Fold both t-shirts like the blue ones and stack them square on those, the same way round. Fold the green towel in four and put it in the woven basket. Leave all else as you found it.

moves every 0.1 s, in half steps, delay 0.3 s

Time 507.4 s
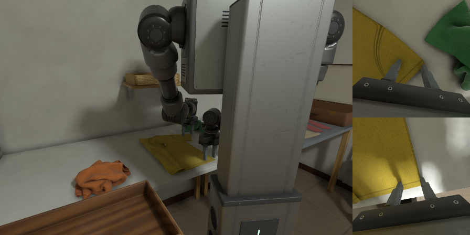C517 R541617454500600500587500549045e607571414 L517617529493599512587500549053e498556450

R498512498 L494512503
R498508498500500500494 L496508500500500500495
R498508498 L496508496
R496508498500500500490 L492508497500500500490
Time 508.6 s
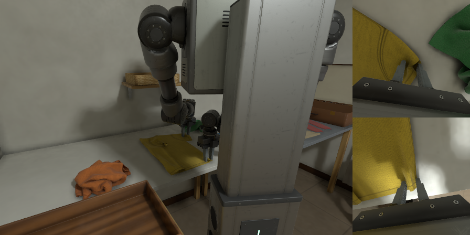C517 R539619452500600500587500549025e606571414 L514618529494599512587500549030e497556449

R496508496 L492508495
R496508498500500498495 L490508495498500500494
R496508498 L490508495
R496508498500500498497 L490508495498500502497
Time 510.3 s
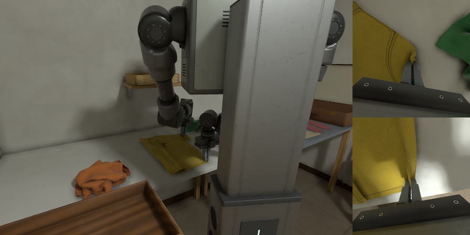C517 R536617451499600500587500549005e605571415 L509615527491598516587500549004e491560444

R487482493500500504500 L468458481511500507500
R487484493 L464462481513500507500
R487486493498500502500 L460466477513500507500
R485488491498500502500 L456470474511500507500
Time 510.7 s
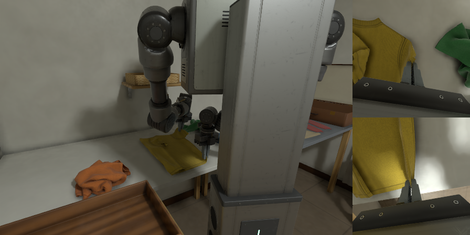C517 R534613450497600500587503549005e603571413 L504605523486596524587500549004e480562441

R483490489500500504500 L453476472508500505500
R483492489500500504500 L452482474
R483494491 L452488474
R483498489498500504500 L449494472
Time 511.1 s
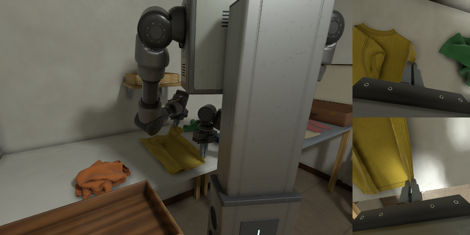C517 R531611448495600499587505549005e601571413 L495598518482593532587500549004e467562436

R481500490 L451500472
R483502489498500504500 L452508474
R483504491 L454514474
R485508491500500504500 L454520476
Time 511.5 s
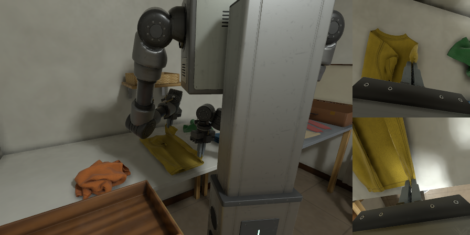C517 R527610446492600499587507549005e600571412 L485597513482593532587500549004e461564429

R485510491500500504500 L458524476
R487510491 L462530479
R487512493498500504500 L466534479
R490514495 L468538483
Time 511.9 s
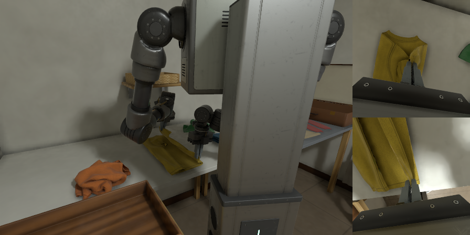C517 R524611444490599499587509549005e599570411 L476600508482593532587500549004e459566420

R492516495500500504500 L473542484502498502500
R492516495500500504500 L479546488
R496518496 L483544489
L490528495500500500500
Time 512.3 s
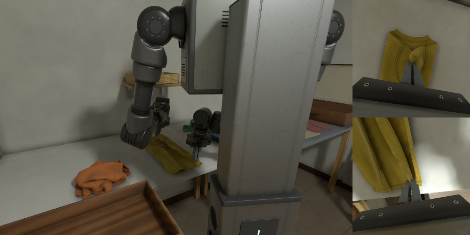C517 R522614443488599498586512549005e598570411 L469608504482593532587500549004e462568412

R500504500500500502500
hold
hold
hold
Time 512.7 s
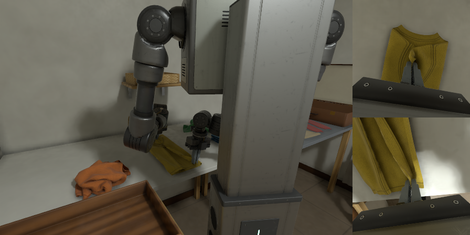C517 R521616442486599498586513549005e598570410 L467614502482593532587500549004e465569409

hold
hold
L500500502
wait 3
R494500497500500500512 L498500498500500500510
R489498493500500500528 L496500496500500500525
R485496491498500502500 L492498497
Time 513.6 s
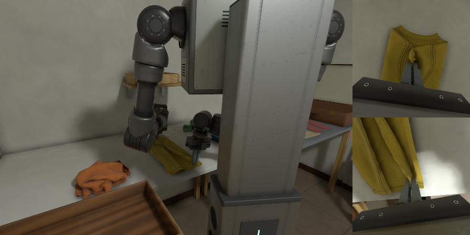C517 R521616442486599498586513549005e598570410 L467614503481593532587500549004e465569409

R483496491499500506531 L490498495500500500537
R483494491499500510500 L491494493
R485492491499500510505 L493490491500500500511
R485490489499500510500 L495480490
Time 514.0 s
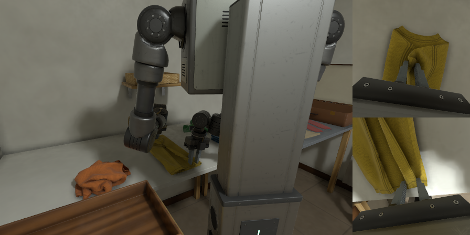C517 R518616441484599497586515549042e597570409 L465614502482593532587500549033e466569408

R483488489499500510500 L495474488
R485490493499500508500 L499462484
R492492495 L500460480
L501472486
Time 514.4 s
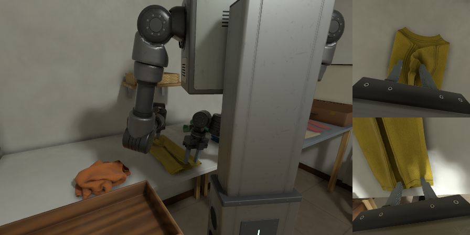C517 R515614439477597496584522549047e596570405 L464610500482593533587500549044e464569407

L501488494500500500503
hold
hold
hold
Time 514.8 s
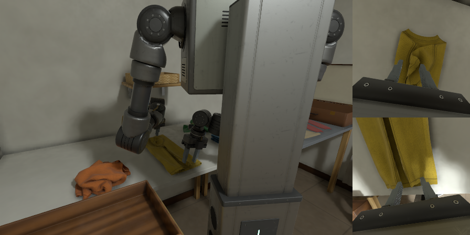C517 R514613438476597496584523549047e596570404 L464604497482593533587500549044e459568405

R498500500 L500500500
hold
R500500500
hold
hold
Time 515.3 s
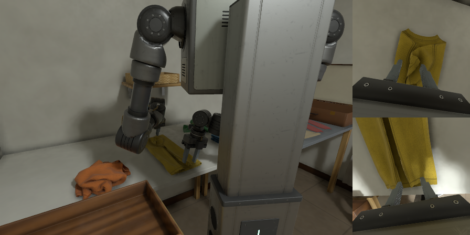C517 R514613438476597496584523549047e596570404 L464604497482593533587500549047e459568405

R500500500
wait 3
R502498502e503502508
R511484507e507502509 L501500492500506500500
R521474512500498500500e511502507 L505498484498514502500
R521478512502488502500e508500499 L508498473496524502500
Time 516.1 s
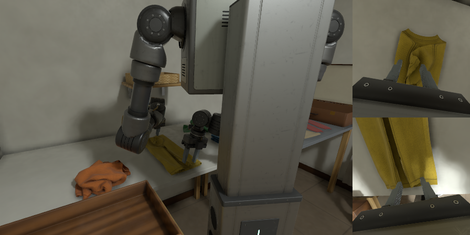C517 R514613439476597496584523549047e596570405 L464605497482593533587500549047e459568405

R517492509504474502500e503500494 L507500469496530504500
R511500507506468499500e497500490 L509500465498532504500
R509500507508466499500e495500490 L509500465496532504500
R509500507506466501500e495498490 L511500465496532502500
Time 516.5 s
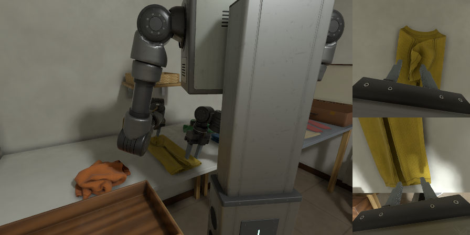C517 R518609441475597495579524556047e597570405 L466604493485593533593502536047e464569400

R509500507506466501500e495498492 L511500465496532502500
R508500505506468501500e496498496 L511500463496532504500
R506498503506470501500e498500500 L509500467496530504500
R504498504504480500500 L504500480498520502500e525500484
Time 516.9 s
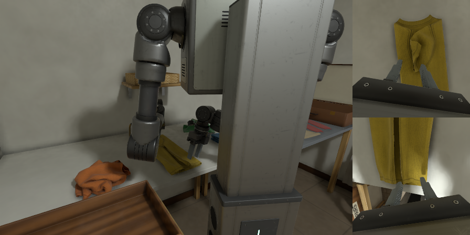C517 R519609442476597493563521575047e596570403 L468604485491594534599504513047e475571391

R500500502502492500500 Le492500497
Le468498503
Le466498505
hold
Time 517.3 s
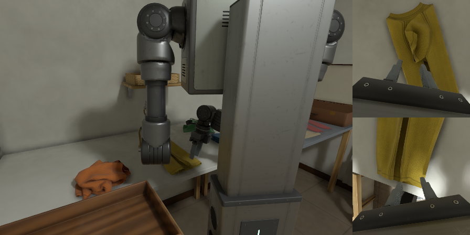C517 R520609443476597493551519584047e596570403 L469604481495594534600506499047e481571388

hold
Re503502512
R502500502500496500500 L501500494500506500500
R504500504502482500500 L504500482498516502500
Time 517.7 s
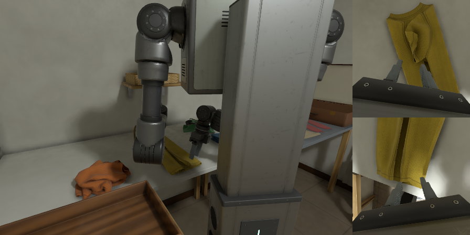C517 R520609443476597493552519584047e596570403 L469604481494594534600506499047e477571389

R504500504506472501500 L509500469496526504500
R504500502508466501500 L511498465496532504500
R504500502506466501500e499500506 L509500463496534502500
R504498504506466501500 L511500465496532502500e549496482
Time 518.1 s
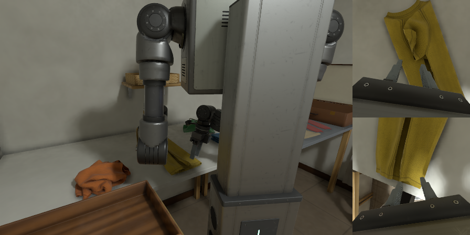C517 R521609443477597492542517589047e596570403 L470604478497594533599508489047e481571386

R504500506506466501500 L511500465496532504500e535494481
R502500504506468499500e499500510 L509500465496532504500e523494482
R500500502506468499500 L507500465496532504500e519494482
R502500502506466501500e501502510 L509500465496532502500e515494483
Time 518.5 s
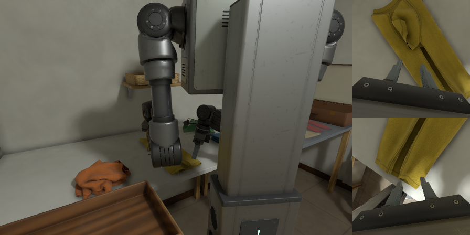C517 R522609444478597491519513597047e596570404 L472604470502595531594509466047e492570382

R502500502506466501500 L509500465496532502500
R502500500506468501500e501502510 L511500465496532502500
R502500500506468501500 L509500465496532504500
R502500500506466501500 L509500465496532504500
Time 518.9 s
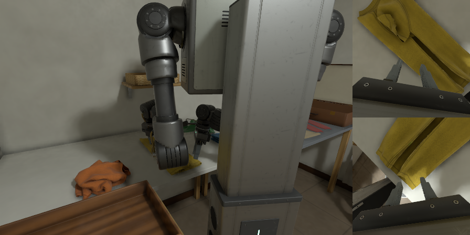C517 R522609444479597490496509599047e595570406 L474604463507596528583510445047e496569379

R500500502506468499500e499500508 L507500467496530504500
R500500500504476500500 L508500473498524502500
R500500502502486500500 L505500484498516500500
R500500500502492502500
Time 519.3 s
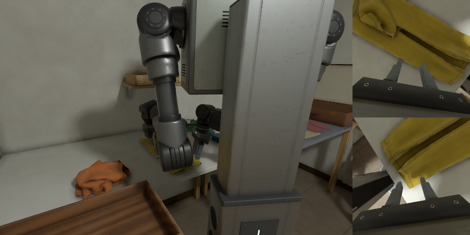C517 R522609444481598490473505596047e595570407 L476604456510597524568510428047e498567375

hold
R500500500500500500500
hold
hold
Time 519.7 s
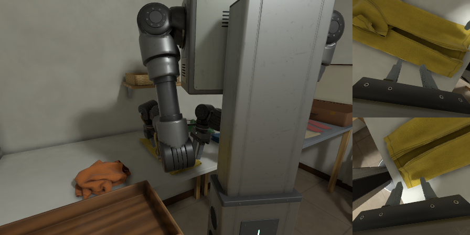C517 R522609444481598490466503594047e595570407 L476604454512597522563510423047e499567374

hold
R502500500500502500500 L502500502 B500500501
B500500503
R502500500 L502500502500502500500 B500500506
R502500502 L502500502 B500500508
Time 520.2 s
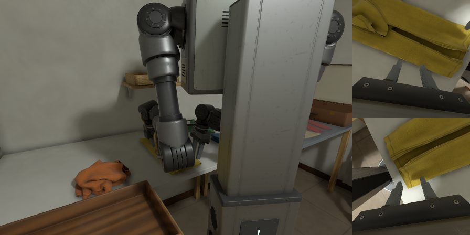C517 R522609445482598490466504594047e595570407 L476604454512597522563510423047e499567374

R504500502500502500500 L504500504 B500500510
R506500503 L507500507500502500500 B500500511
R506500503500504500500 L509498509500504502500 B500500512
R508500503500504500500 L509498511500504500500 B500500514
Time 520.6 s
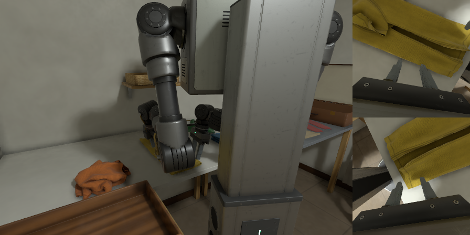C517 R522609444482598489465504594047e595570408 L475604453512597522564510424047e499567373

R508500503500504500500 L511500511500504500500 B500500515
R510498505500504500500 L513500515500506500500 B500500517
R513498507500506500500 L513500515500506500500 B500500518
R513500507500506500500 L513500517500506500500 B500500519
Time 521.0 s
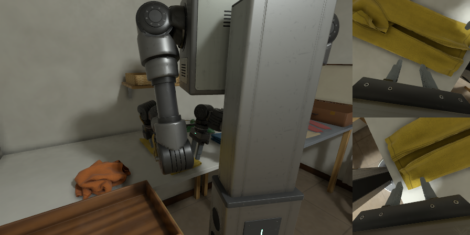C517 R521609444482598489464504593047e595570410 L475604452511597522565510425047e498568372

R515502507500508500500 L516500519500506500500 B500500520
R515500507500508500500 L518500519500508500500 B500500521
R515500507500508500500 L518498521500508500500 B500500522
R517500509500508500500 L520498522502508500500 B500500523
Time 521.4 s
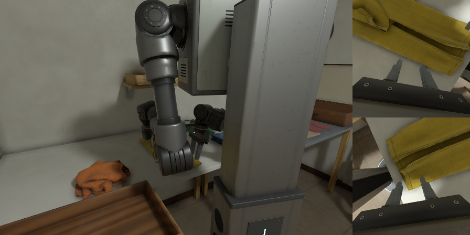C517 R520609444482598489463504593047e596570412 L474604452510597522566510425047e497568371

R517500509500508500500 L520500522502510500500 B500500524
R517500509500508500500 L522500522500510498500 B500500524
R519500508500510500500 L522500524500508500500 B500500525
R519500510500510500500 L522500526500508500500 B500500525
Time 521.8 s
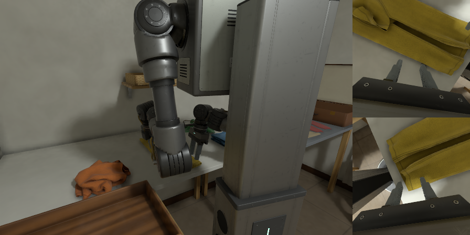C517 R520609443482598489463504593047e597571414 L474604451510597523566511426047e497569370

R519500510500510500500 L520500524500510500500 B500500525
R519500510500510500500 L522498526500510500500 B500500526
R521500510500510500500 L522498526500510500500 B500500526
R521500510500510500500e519500508 L522500526500510500500 B500500526
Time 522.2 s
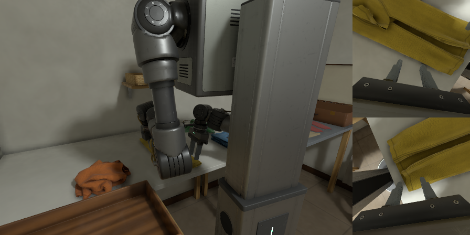C517 R520609443482598489462504593047e598571418 L473604451510597522567510426047e497570370

R521500510500510500500e519500510 L522500528500510498500 B500500525
R519500510500510500500e519500506 L524500528500510500500 B500500525
R519500510500510498500e518502500 L524500526500512500500 B500500525
R519500510500510498500e518500500 L522500524502510500500 B500500524
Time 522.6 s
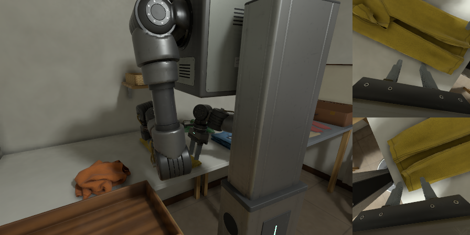C517 R520609443482598489462504592047e600571422 L473604450510597522567510426047e497570369

R521500510500510500500 L522498526502510498500 B500500524
R519500510500510500500 L522498526500510500500 B500500523
R519500508500510500500 L522500526500510500500 B500500522
R517500511500508500500 L520500524500508500500 B500500521
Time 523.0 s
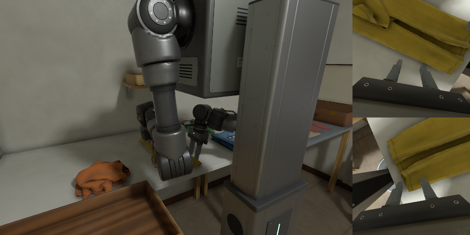C517 R520609443482598489462504592047e601571426 L473604450510597523567510426047e498570370

R519500508500508500500 L520500522500508500500 B500500520
R517500509500508500500 L518498523500508500500 B500500519
R517500507500508500500 L518500521500510500500 B500500517
R515500509500508500500 L518500521500508500500 B500500516
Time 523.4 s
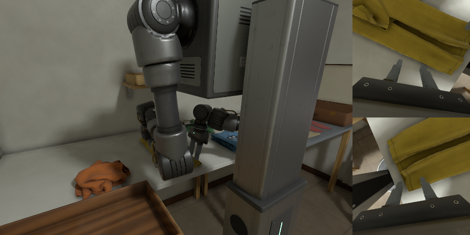C517 R520609443482598488462504593047e602571429 L473604451510597522567510426047e497571370

R515500509500508500500 L518500519500508500500 B500500515
R513500507502506500500 L515498517502506500500 B500500513
R510500505500506500500 L513500515500506500500 B500500511
R510500505500506500500 L511500515500506500500 B500500510
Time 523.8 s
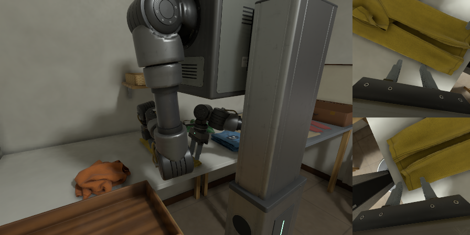C517 R520609444482598489463504593047e603571431 L474604451510597522566510425047e498571370

R508500505 L509500513 B500500508
R508500503500504500500 L509500509500504500500 B500500507
R508500503500504500500 L509500509500504500500 B500500505
L507500507 B500500503
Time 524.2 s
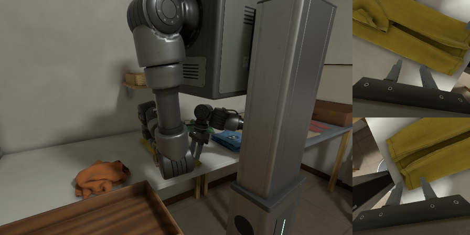C517 R521609444482598489464504593047e604570433 L474604452511597522565510425047e498570371

R504500502500502500500 L506500505
R504500502 L504500506500502500500
R504500502500502500500
L502498504
